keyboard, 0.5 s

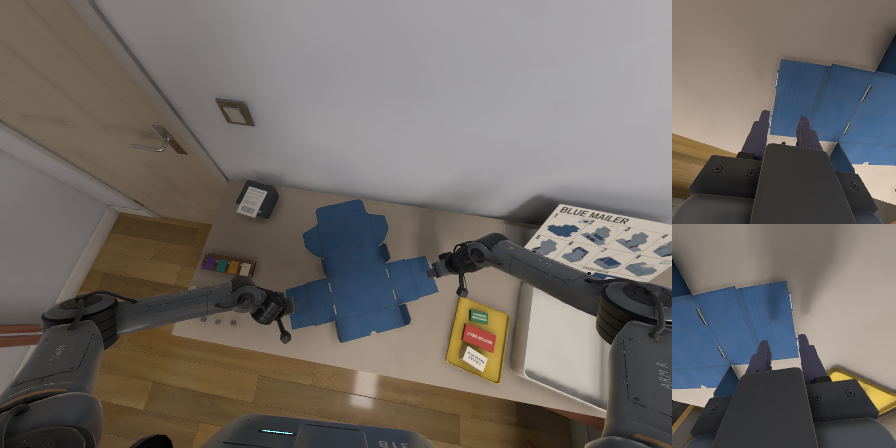R 364 907 163, -11 99 -2, 97 12 23, 40. L -164 906 39, 11 99 3, 97 -11 23, 40. Base. Head 5 69. Camera 1840, 0 93 36, 100 0 0

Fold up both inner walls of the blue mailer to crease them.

R> d3 f8 w3 L> a3 f8
